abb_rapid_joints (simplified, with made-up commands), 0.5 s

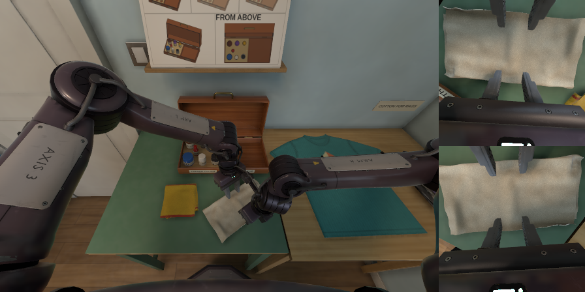R joints 84 45 -109 130 -64 -27 133, 348 -105 842, 19 14 -97, 58 -81 0, 34. L joints 104 0 -129 87 -43 27 36, 423 -52 842, -20 -13 -97, -58 81 1, 34. Torso joints 722. Base. Head 0 48. Camera 134 -1 1431, 67 0 -75, 0 -100 0
T_ROB_R: MoveAbsJ [84.5,44.9,-108.7,129.6,-63.9,-27.3,133.2], v10, fine, tool0;
T_ROB_R: g_MoveTo 33.9;
T_ROB_L: MoveAbsJ [104.0,-0.4,-129.2,86.9,-43.1,27.4,36.5], v10, fine, tool0;
T_ROB_L: g_MoveTo 34.4;
Set_torso [721.9];
Set_base [0.0,0.0,0.0];
Set_head [0.0,48.0];

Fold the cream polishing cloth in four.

T_ROB_R: MoveAbsJ [80.6,44.4,-110.9,125.5,-58.8,-30.6,127.7], v60, fine, tool0;
T_ROB_R: g_MoveTo 25.9;
T_ROB_L: MoveAbsJ [98.6,-0.9,-128.8,83.0,-44.5,24.4,33.7], v60, fine, tool0;
T_ROB_L: g_MoveTo 26.4;
Set_base [0.0,-0.1,0.0];
